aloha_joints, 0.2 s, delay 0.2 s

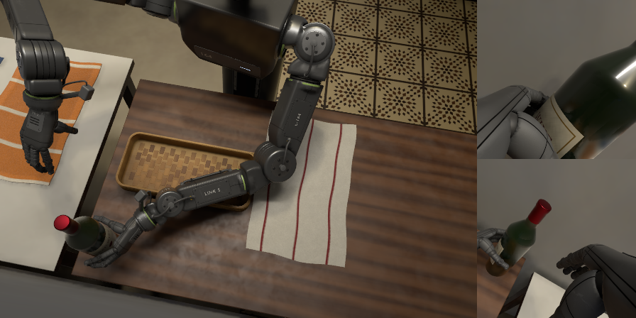R joints 134 48 -116 104 -90 69 -126, 548 -208 285, 0 0 -100, 100 0 0, 81, tips 13 -10 103, 18 89 104, 3 90 105, -11 90 102, -24 88 86. L joints 52 6 -59 68 -15 -20 146, 685 -120 114, 36 -93 -10, -93 -36 0, 81, tips 13 14 102, 17 -93 103, 3 -92 104, -10 -93 101, -24 -91 83. Torso joints 681. Base. Camera 700 243 973, -37 -13 -92, -37 93 2
[0.903, 0.103, -1.022, 1.189, -0.267, -0.343, 2.555, 1.00, 0.013, 0.014, 0.102, 0.017, -0.093, 0.103, 0.003, -0.092, 0.104, -0.010, -0.093, 0.101, -0.024, -0.091, 0.083, 2.344, 0.843, -2.026, 1.810, -1.573, 1.202, -2.193, 1.00, 0.013, -0.010, 0.103, 0.018, 0.089, 0.104, 0.003, 0.090, 0.105, -0.011, 0.090, 0.102, -0.024, 0.088, 0.086, 0.681, 0.000, 0.000, 0.000]

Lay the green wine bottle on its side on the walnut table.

[0.900, 0.054, -1.002, 1.132, -0.298, -0.329, 2.550, 1.00, 0.013, 0.014, 0.102, 0.018, -0.093, 0.102, 0.003, -0.092, 0.104, -0.011, -0.093, 0.100, -0.024, -0.091, 0.083, 2.344, 0.843, -2.026, 1.809, -1.573, 1.201, -2.193, 1.00, 0.013, -0.010, 0.103, 0.018, 0.089, 0.104, 0.003, 0.090, 0.105, -0.011, 0.090, 0.102, -0.024, 0.088, 0.086, 0.681, 0.000, 0.000, 0.000]
